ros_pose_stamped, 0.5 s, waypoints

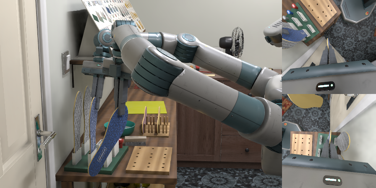R 739 66 1048, 0 38 -92, 99 13 5, 4. L 576 219 1082, 8 -2 -100, -94 32 -9, 3. Base. Camera 54 1469 1446, 33 -92 -22, -94 -34 -1
right_pose: {position: {x: 0.7395, y: 0.0659, z: 1.0479}, orientation: {x: -0.644, y: -0.740, z: -0.146, w: 0.128}}
right_gripper: {position: 0.0036}
left_pose: {position: {x: 0.5760, y: 0.2188, z: 1.0821}, orientation: {x: -0.582, y: 0.812, z: -0.032, w: 0.029}}
left_gripper: {position: 0.0033}
base: {forward: 0.0000, left: 0.0000, turn_left: 0.000}

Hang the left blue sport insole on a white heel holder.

right_pose: {position: {x: 0.7391, y: 0.0654, z: 1.0467}, orientation: {x: -0.644, y: -0.741, z: -0.145, w: 0.127}}
right_gripper: {position: 0.0398}
left_pose: {position: {x: 0.5763, y: 0.2187, z: 1.0820}, orientation: {x: -0.582, y: 0.812, z: -0.031, w: 0.029}}
left_gripper: {position: 0.0002}
